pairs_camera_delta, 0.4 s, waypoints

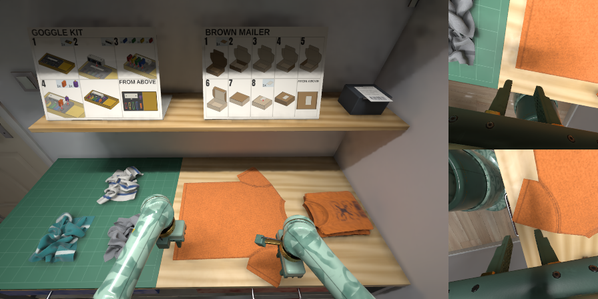R 180 356 592, 0 73 68, -1 -68 73, 38. L -175 315 636, 0 73 68, 100 0 0, 38. Base. Head 0 43. Camera 1585, 0 -73 -68

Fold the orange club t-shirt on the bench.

R: position x=+0 y=+79 z=+73 rotation rx=-0.5 ry=+0.0 rz=+0.0 | L: position x=+0 y=+79 z=+72 rotation rx=-0.2 ry=+0.3 rz=-0.4 | base forward=+0 left=+0 turn_left=+0.0 | head pan=+0.0 tilt=+0.1
